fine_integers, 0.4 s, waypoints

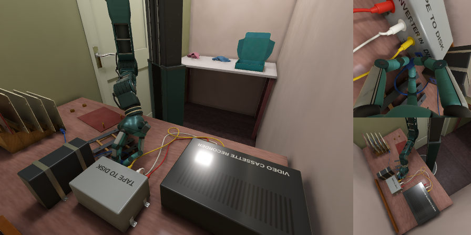R 242 365 45, 59 42 -69, 77 -54 34, 15, tips 0 -16 151, 11 6 150, -15 9 152. Base. Camera 280 776 438, -45 -73 -52, -86 52 1
24237,36502,4495,-24160,-14859,-12212,1482,0,-1649,15067,1123,648,14953,-1530,884,15154,0,0,0

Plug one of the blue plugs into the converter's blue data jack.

24714,36562,4685,-24431,-14589,-12265,0,0,-636,14614,255,167,14416,-80,54,14385,-17,0,1
